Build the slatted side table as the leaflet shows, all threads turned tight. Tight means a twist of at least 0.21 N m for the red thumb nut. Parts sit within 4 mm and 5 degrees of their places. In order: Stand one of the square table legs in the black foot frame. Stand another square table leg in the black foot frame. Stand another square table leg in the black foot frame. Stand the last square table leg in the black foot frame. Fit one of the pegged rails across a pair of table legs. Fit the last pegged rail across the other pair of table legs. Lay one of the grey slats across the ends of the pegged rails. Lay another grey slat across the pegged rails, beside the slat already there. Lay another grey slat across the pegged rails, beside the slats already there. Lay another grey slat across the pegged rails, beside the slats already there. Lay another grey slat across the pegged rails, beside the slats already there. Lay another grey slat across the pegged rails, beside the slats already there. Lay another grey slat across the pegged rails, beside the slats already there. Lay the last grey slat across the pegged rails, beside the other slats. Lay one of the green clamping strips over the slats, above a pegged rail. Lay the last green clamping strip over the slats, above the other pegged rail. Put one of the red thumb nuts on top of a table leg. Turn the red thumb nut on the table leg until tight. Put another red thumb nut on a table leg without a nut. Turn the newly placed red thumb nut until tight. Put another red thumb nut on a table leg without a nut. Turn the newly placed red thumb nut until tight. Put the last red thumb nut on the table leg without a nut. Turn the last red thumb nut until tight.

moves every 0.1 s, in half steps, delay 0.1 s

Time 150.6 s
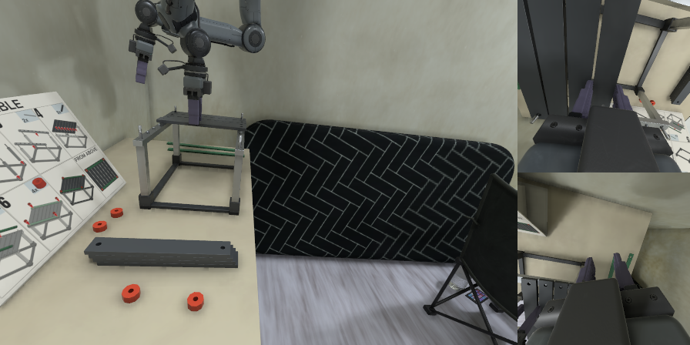C524 R394524479478598500457490590037e489474514 L455545435500600500505500400046e469446368

hold
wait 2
L500494500
L499490497500500500506
L498486484
L498484467
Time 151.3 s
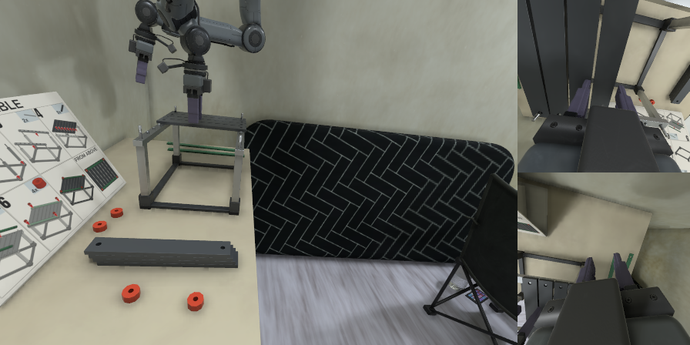C524 R394524479478598500457490590037e489474514 L455543434500600500505500400048e469445368

L497488443
L496494423
L496506406500498500500
L495518397
L494526395e532476429
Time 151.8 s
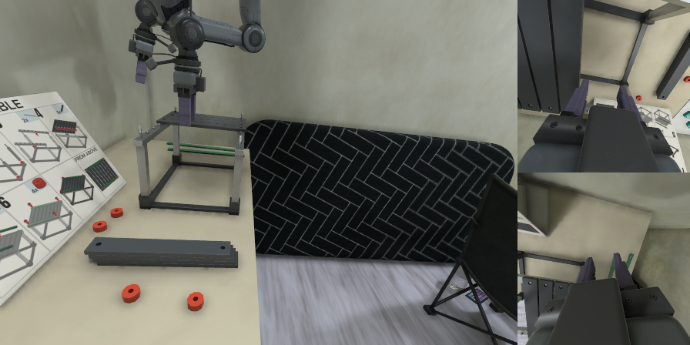C524 R394524479478598500457490590037e489474514 L454542415500600500506500400054e473441353

L495532399
L493536398
L495538399500498500500
L495538399
L495538399
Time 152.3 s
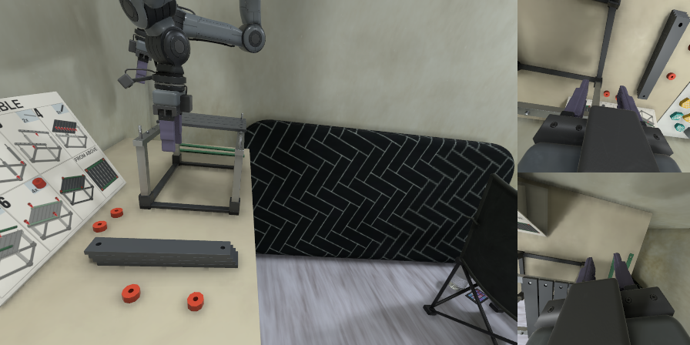C524 R394524479478598500457490590037e489474514 L452551386501600500507500400054e482436337

L495538399
L497538400
L497538400
L494536401499498502500
L494532412
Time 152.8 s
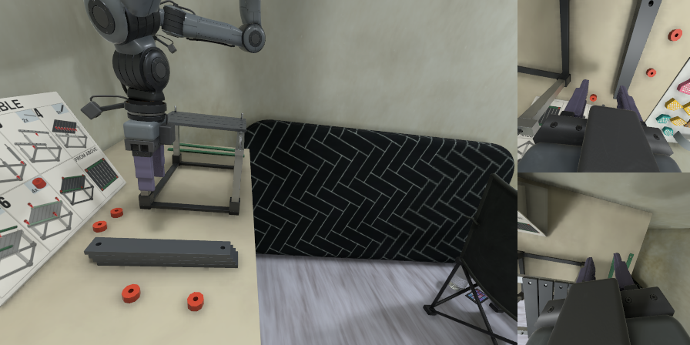C524 R394524479478598500457490590037e489474514 L451562358500600500507500400054e489435330

L496528428
L496520449
L498512467
L500506485
hold
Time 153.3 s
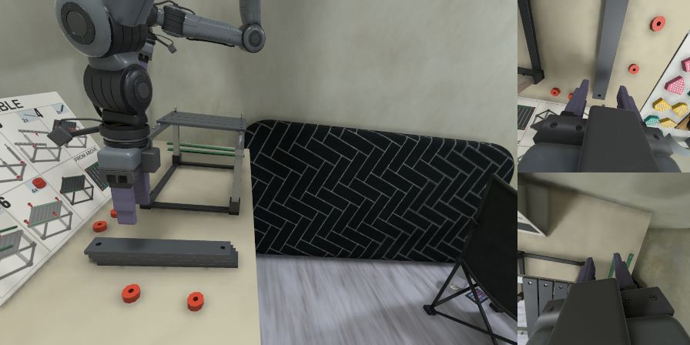C524 R394524479478598500457490590037e489474514 L450568343500600500508500400054e491437330

hold
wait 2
L502510501
L506522502
L514542503
L518556503
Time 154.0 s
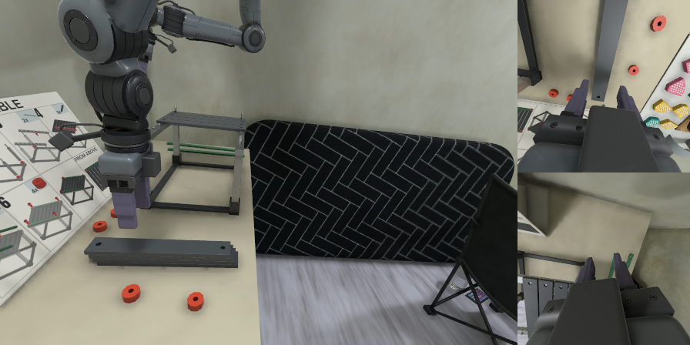C524 R394524479478598500457490590037e489474514 L451570343500600500508500400054e491439331

L519560505
L516554504
L511542500500500500500
L504530500
L500520500
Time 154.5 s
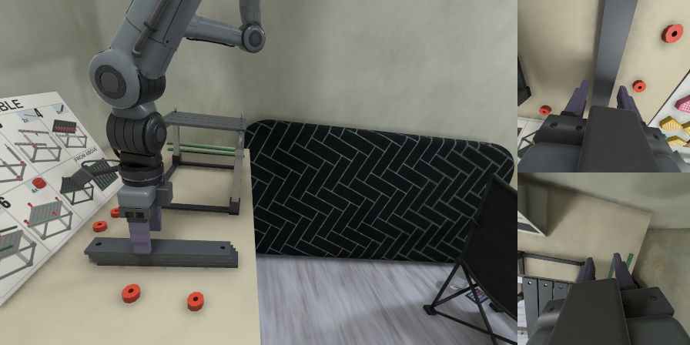C524 R394524479478598500457490590037e489474514 L455585344500600500508500400054e491449342

L500512500
hold
hold
L498500499500500500460
L498500499500500500460
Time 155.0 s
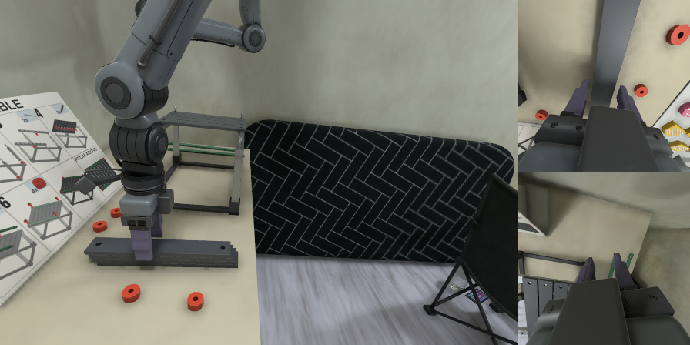C524 R394524479478598500457490590037e489474514 L455588344500600500508500400054e491452345

L499500502500500500460
hold
L500500500500500500460
L500500500500500500490
L500500500500500500490
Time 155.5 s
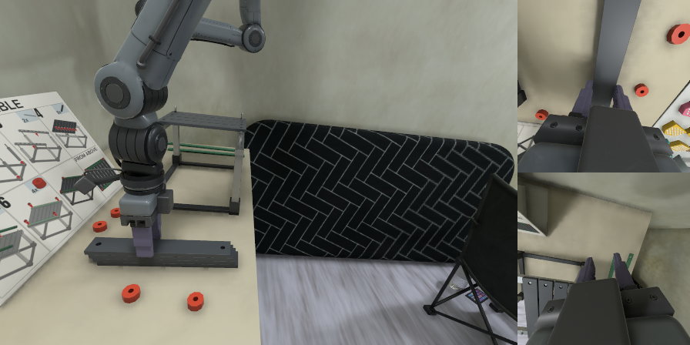C524 R394524479478598500457490590037e489474514 L455588344500600500508500400039e491452346

L500500500500500500490
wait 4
L500494500
L500488500
L500474506
L500462515
L500444528e502456451
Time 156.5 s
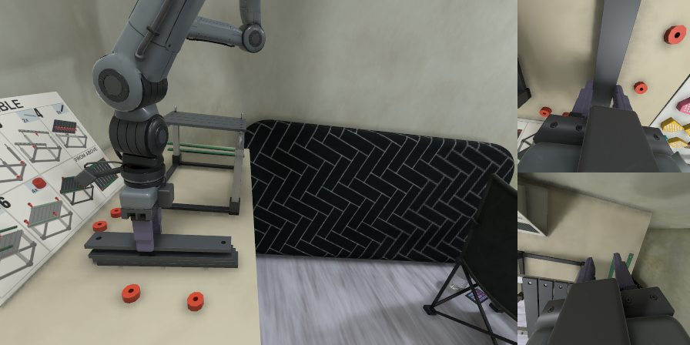C524 R394524479478598500457490590037e489474514 L455584345500600500508500400039e491449342

L500432539e500450451
L501422548
L501418556
L500416560
L500416560
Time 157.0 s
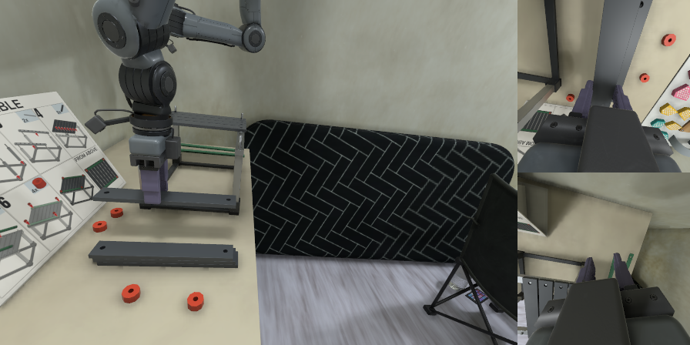C524 R394524479478598500457490590037e489474514 L455563357500600499508500400039e493436329

L500416560501502498500
L501418558
L499422562
L501430567e472480506
L500446577500502500500e462490520
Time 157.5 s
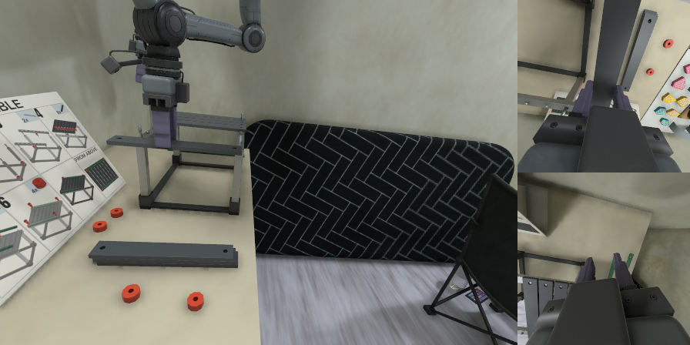C524 R394524479478598500457490590037e489474514 L455541374500600500507500400039e491428324

L499464584e457506533
L499482594e453520548
L502496600e451528560
L500504603500502500500
L501512601
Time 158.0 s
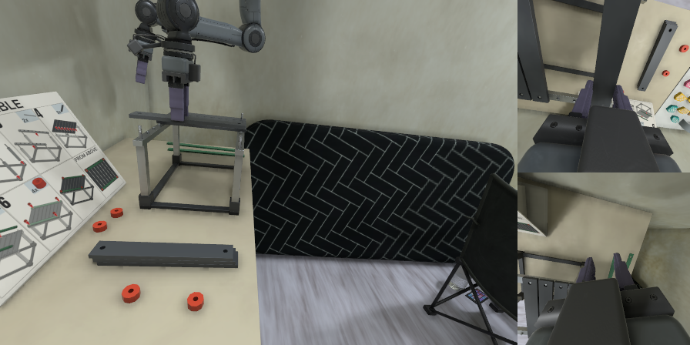C524 R394524479478598500457490590037e489474514 L455534399500600500506500400039e479430335

L500518592500502500500
L501522584
L501524567
L501522548
L501516524
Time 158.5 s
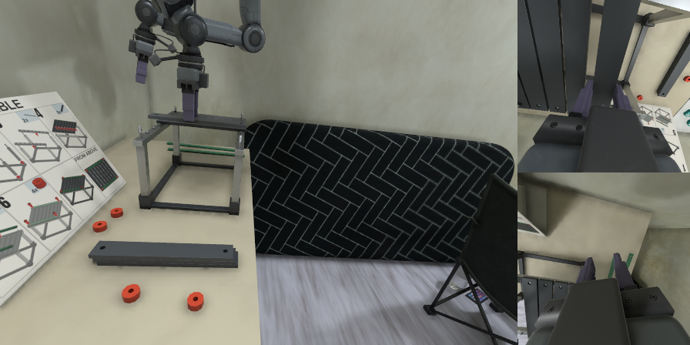C524 R394524479478598500457490590037e489474514 L455540422500600499505499400039e470439355

L501510509
hold
L500502500
hold
hold
hold
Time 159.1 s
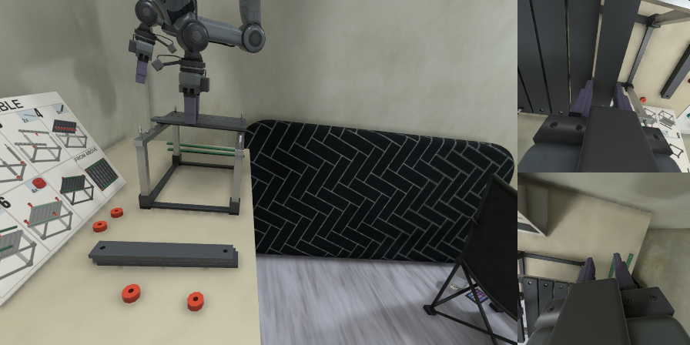C524 R394524479478598500457490590037e489474514 L456542424500600500505500400039e470441358

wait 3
L499504502
L499508502
L500508500
L500508500
L500508500
L500506500
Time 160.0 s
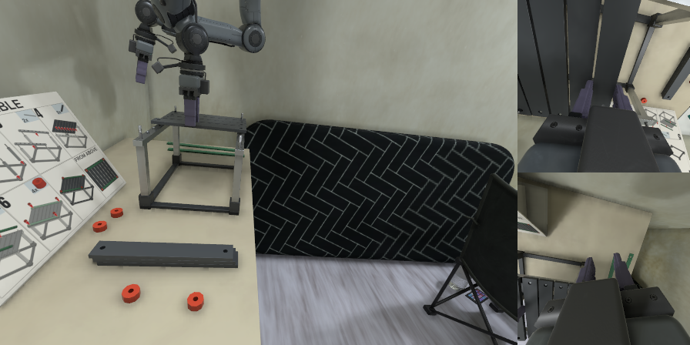C524 R394524479478598500457490590037e489474514 L455544424500600500505500400039e470442359

hold
hold
hold
L500500500500500500510
L500500500500500500509
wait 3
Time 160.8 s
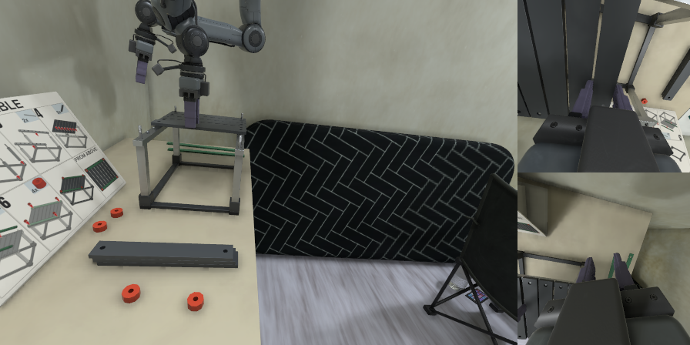C524 R394524479478598500457490590037e489474514 L455544424500600500505500400040e470443359

hold
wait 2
L500494500
L500488496500500500506
L498486482
L498486463
